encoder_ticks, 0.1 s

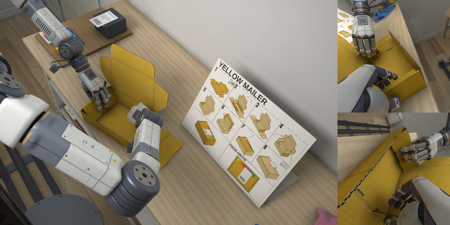R joints 39 48 -79 96 83 -26 -85, 471 -123 906, 49 12 -87, -25 97 -1, 24, tips 15 27 124, 21 64 125, 4 66 125, -12 64 122, -28 67 109. L joints 62 45 -113 103 78 -17 -19, 374 88 903, -9 -8 -99, -26 96 -6, 34, tips 15 -44 123, 29 -97 127, 4 -90 125, -12 -93 122, -16 -33 70. Torso joints 900. Base. Camera 72 -798 1907, 38 51 -77, 80 -60 0
2494,2594,1155,3141,2997,1747,1079,24,15,27,124,21,64,125,4,66,125,-12,64,122,-28,67,109,2757,2560,761,3222,2934,1854,1835,34,15,-44,123,29,-97,127,4,-90,125,-12,-93,122,-16,-33,70,900,0,0,2048

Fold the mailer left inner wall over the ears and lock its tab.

2495,2590,1155,3137,2998,1745,1080,16,15,31,124,21,59,125,4,62,125,-12,59,122,-28,62,109,2761,2539,748,3195,3013,1845,1780,32,15,-45,122,28,-97,127,4,-88,125,-12,-93,122,-19,-35,74,899,0,0,2048
